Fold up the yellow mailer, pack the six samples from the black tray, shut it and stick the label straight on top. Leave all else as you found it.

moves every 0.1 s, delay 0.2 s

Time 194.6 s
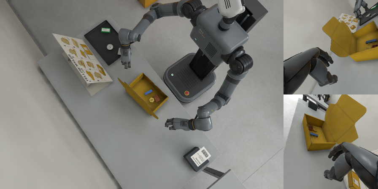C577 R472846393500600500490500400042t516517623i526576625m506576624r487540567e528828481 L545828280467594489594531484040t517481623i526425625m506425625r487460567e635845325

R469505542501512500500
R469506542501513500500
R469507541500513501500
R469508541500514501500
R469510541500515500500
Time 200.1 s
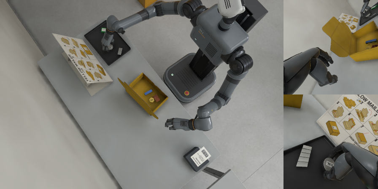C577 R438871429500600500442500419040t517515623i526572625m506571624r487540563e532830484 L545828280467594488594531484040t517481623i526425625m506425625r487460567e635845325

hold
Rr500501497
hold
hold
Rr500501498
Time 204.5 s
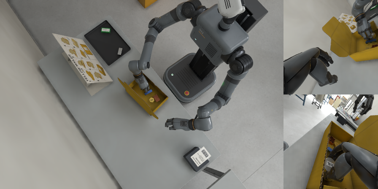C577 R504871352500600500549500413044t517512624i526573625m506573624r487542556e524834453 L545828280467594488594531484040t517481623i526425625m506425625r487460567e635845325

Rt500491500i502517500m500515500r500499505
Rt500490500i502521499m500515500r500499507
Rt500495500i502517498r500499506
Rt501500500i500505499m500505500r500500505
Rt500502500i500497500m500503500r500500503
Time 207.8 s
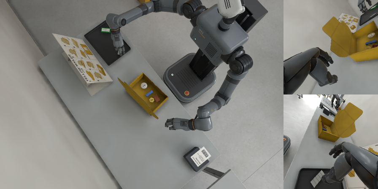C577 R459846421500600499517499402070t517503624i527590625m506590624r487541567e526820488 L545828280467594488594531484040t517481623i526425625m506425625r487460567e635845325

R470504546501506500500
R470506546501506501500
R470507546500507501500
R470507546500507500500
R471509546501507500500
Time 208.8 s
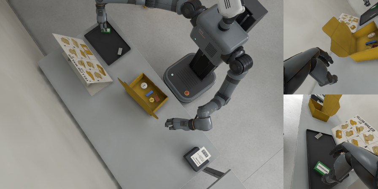C577 R429855469501600498493498400070t517503624i527590625m506590624r487541567e513803481 L545828280467594488594531484040t517481623i526425625m506425625r487460567e635845325

hold
R502511491t500501500i500498500m500498500
R502522483t500505500i500495500m500495500
R502527485m500495500
R501525491t500505500i500495500m500495500
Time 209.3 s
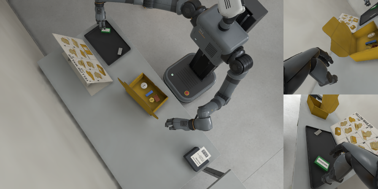C577 R429858468500600499493499400069t517504624i527589625m506589624r487541567e513806480 L545828280467594488594531484040t517481623i526425625m506425625r487460567e635845325

R501523497t500504500i500495500m500495500
R501520499t500504500i500495500m500495500
R500512500t500504500i500495500m500495500
Rt500504500i500495500m500495500
Rt500504500i500495500m500495500
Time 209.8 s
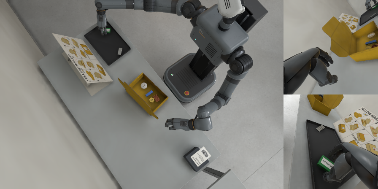C577 R429871465500600499493499400053t517511624i527580625m506581624r487541567e513809477 L545828280467594488594531484040t517481623i526425625m506425625r487460567e635845325

Rt500504500i500495500m500495500
Rt500504500i500495500m500495500
Rt500504500i500495500m500495500
Rt500504500i500495500m500495500
Rt500505500i500495500m500495500
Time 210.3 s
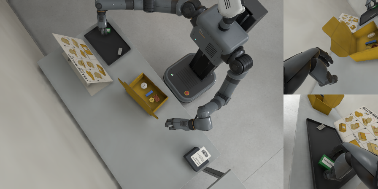C577 R429871464500600499493499400039t517517624i526573625m506573624r487541567e513809477 L545828280467594488594531484040t517481623i526425625m506425625r487460567e635845325

Rt500501500i500499500m500499500
Rt500508499i500497499m500498499r500500499
Rt501515497i500494498m500495498r500500497
Rt501519496i499491498m500492497
Rr500500497
Rt502519496i499489498m500490497r500500497
R501497499r500500497
R502483496r500500497
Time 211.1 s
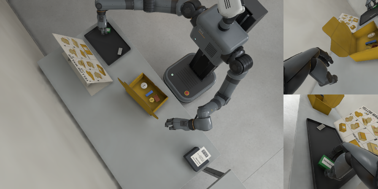C577 R429871465500600499493499400033t516520623i526569625m506570624r487541563e513809477 L545828280467594488594531484040t517481623i526425625m506425625r487460567e635845325

R505469491500498500500
R513469476500495500500r500501497
R520478461500493500500
R524485454500493499500
R524487453500493499500m500491497r500501498
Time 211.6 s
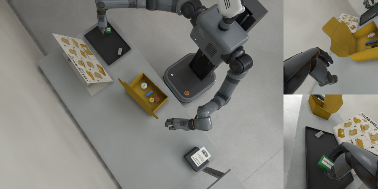C577 R434859455499600500499500400033t517520624i526569625m506569624r487541558e518813484 L545828280467594488594531484040t517481623i526425625m506425625r487460567e635845325

R525488453499493499500
R525489452499494500500
R525491453499494500500
R525491453499494499500e501505495
R524491453500494499500e499504492
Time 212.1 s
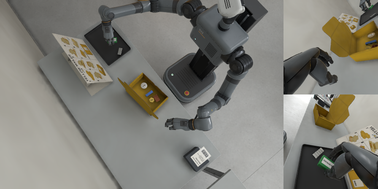C577 R447853430499600500511500401033t517520624i526569625m506569624r486542556e523820483 L545828280467594488594531484040t517481623i526425625m506425625r487460567e635845325

R524491453500495500500
R525493452499495500500
R524494453499495499500
R524493453499494499500
R525494453500494500500
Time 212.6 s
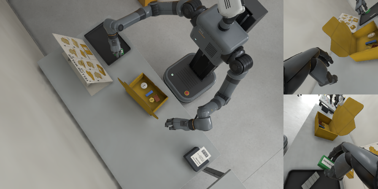C577 R460848404500600500521500402033t517520624i526569625m506569624r486542556e521823477 L545828280467594488594531484040t517481623i526425625m506425625r487460567e635845325

R525495453500495500500
R524495454499495500500
R525495453499494500500
R525496453500494500500
R525498453500494500500
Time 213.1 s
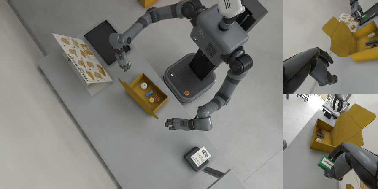C577 R474845378500600500531500405033t517520624i526569625m506569624r486542556e518824464 L545828280467594488594531484040t517481623i526425625m506425625r487460567e635845325

R524499453499494500500
R524499452499494500500
R524500453499494500500
R525502453499493500500
R523507456500492500500
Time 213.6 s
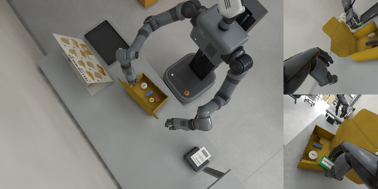C577 R487845352500600500542500409033t517520624i526569625m506569624r486542556e516824447 L545828280467594488594531484040t517481623i526425625m506425625r487460567e635845325

R514521473
R505536491
R500544501499500500500
R499543503
R500536501
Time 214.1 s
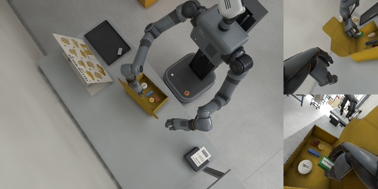C577 R493859340500600500549500413033t517520624i526569625m506569624r486542556e518826437 L545828280467594488594531484040t517481623i526425625m506425625r487460567e635845325

R500526500
R500514501500500501500
hold
hold
hold
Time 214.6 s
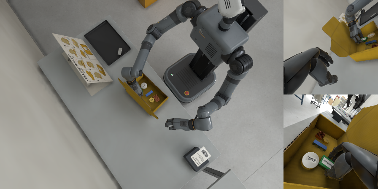C577 R493870340500600500549500413033t517520624i526569625m506569624r486542556e521829438 L545828280467594488594531484040t517481623i526425625m506425625r487460567e635845325

Rt503515497i499493498m500493498
Rt501505499i500497499m500498499
Rt500499500i500501500m500501500
Rt500499500i500501500m500501500
Rt500498500i500502500m500502500
R500501500t500498500i500502500m500502500
Rt500495500i501507500m500507500r500499502
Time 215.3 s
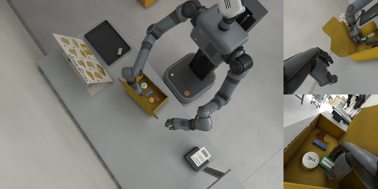C577 R493871340500600500549500413037t517518624i526571625m506571624r486542556e521829438 L545828280467594488594531484040t517481623i526425625m506425625r487460567e635845325

Rt500496500i501509500r500499505
Rt500499500i501508500r500499505
Ri500505500r500499506
Rr500499505
Rr500499504
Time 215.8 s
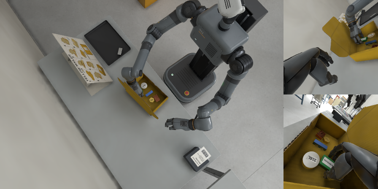C577 R493871340500600500549500413048t517514624i527580625m506578624r487541561e521829438 L545828280467594488594531484040t517481623i526425625m506425625r487460567e635845325

Ri500498500
Ri500497500r500500501
hold
hold
R500497500
R500481500
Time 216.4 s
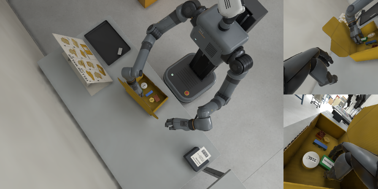C577 R493871340500600500549500413047t517515624i526579625m506578624r487540566e521829438 L545828280467594488594531484040t517481623i526425625m506425625r487460567e635845325

R500464500
R500455500
R500457501500501500500
R499467505500506500500
R497479510500511499500
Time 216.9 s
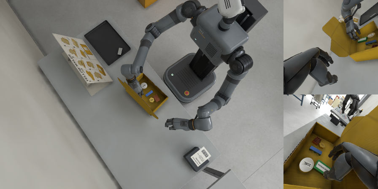C577 R493853340499600500548500412047t517515624i526579625m506578624r487540566e517825438 L545828280467594488594531484040t517481623i526425625m506425625r487460567e635845325

R495489515500515499500
R493494518500517500500
R493496521500518500500
R493496522500519500500
R492496522500519500500
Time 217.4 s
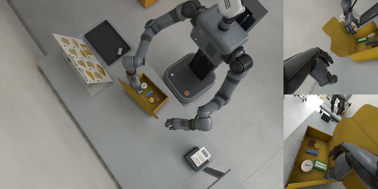C577 R490847349500600500522500402047t517515624i526579625m506578624r487540566e519828448 L545828280467594489594531484040t517481623i526425625m506425625r487460567e635845325

R492497523500518500500
R491498525500518500500
R491499526500518500500
R491499527501519500500e512508519
R491499528501519500500e513508517
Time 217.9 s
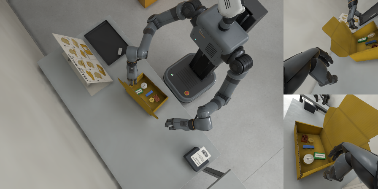C577 R485845362500600499486499401047t517515624i526579625m506578624r487540566e523832460 L545828280467594489594531484040t517481623i526425625m506425625r487460567e635845325

R490500528500518500500
R490500528500518500500
R490501529500518500500
R490502529501518500500
R489502529501518500500
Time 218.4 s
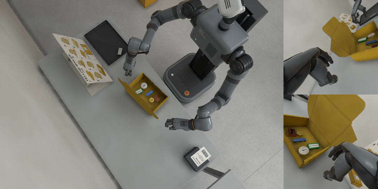C577 R480845377500600499453499412047t517515624i526579625m506578624r487540566e530835470 L545828280467594488594531484040t517481623i526425625m506425625r487460567e635845325

R489502529500519500500
R490503529500519500500
R490503528501518500500
R490504528501518500500
R490504527500518500500
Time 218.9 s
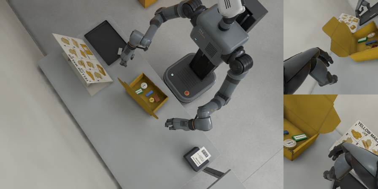C577 R474847393500600499425500434047t517515624i526579625m506578624r487540566e537838477 L545828280467594488594531484040t517481623i526425625m506425625r487460567e635845325

R490504527500518500500
R490505527501519500500
R491506525501519500500
R491506524500518500500
R491506524500518501500
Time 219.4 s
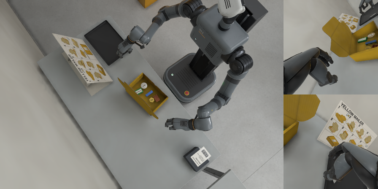C577 R469849408501600499407500464047t517515624i526579625m506578624r487540566e543840481 L545828280467594488594531484040t517481623i526425625m506425625r487460567e635845325

R492507523501519501500
R492507521501519500500
R493508520500519500500
R493508519500519500500
R494507516501517500500
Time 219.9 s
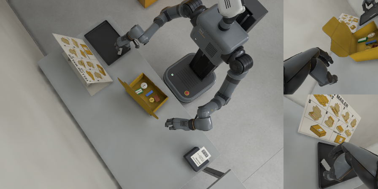C577 R464853420500600499400500499047t517515624i526579625m506578624r487540566e547842480 L545828280467594488594531484040t517481623i526425625m506425625r487460567e635845325

R496504509501510500500
hold
hold
hold
R495507499500503500500t500501500
R489514499500505500500t500506500i500497500m500498500
